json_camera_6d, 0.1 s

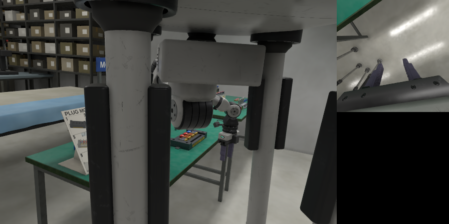R 270 207 1123, -7 97 22, 68 -11 72, 54. Base. Camera 523, 6 -97 -22
{"arm": {"position": [0.270, 0.207, 1.123], "rotation": [-0.727, -0.198, 0.658, 0.684, -0.115, 0.721], "gripper": 0.054}, "base": [0.000, 0.000, 0.000]}

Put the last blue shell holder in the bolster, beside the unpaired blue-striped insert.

{"arm": {"position": [0.270, 0.207, 1.124], "rotation": [-0.727, -0.197, 0.658, 0.684, -0.115, 0.721], "gripper": 0.054}, "base": [0.002, 0.028, -0.004]}
